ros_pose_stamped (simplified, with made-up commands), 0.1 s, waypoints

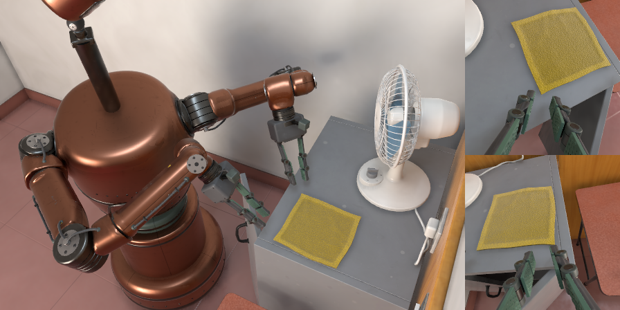R 490 324 863, 39 55 -74, 81 -58 -1, 28. L 384 478 861, 49 5 -87, 11 -99 1, 28. Camera 1184 143 1839, -69 13 -71, 27 96 -9
right_pose: {position: {x: 0.4896, y: 0.3243, z: 0.8627}, orientation: {x: -0.830, y: -0.426, z: -0.319, w: 0.167}}
right_gripper: {position: 0.0280}
left_pose: {position: {x: 0.3843, y: 0.4784, z: 0.8612}, orientation: {x: -0.965, y: -0.052, z: -0.257, w: 0.011}}
left_gripper: {position: 0.0281}

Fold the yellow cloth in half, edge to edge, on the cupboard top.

right_pose: {position: {x: 0.5146, y: 0.3519, z: 0.8502}, orientation: {x: -0.828, y: -0.426, z: -0.323, w: 0.168}}
left_pose: {position: {x: 0.4178, y: 0.4792, z: 0.8486}, orientation: {x: -0.963, y: -0.052, z: -0.263, w: 0.010}}
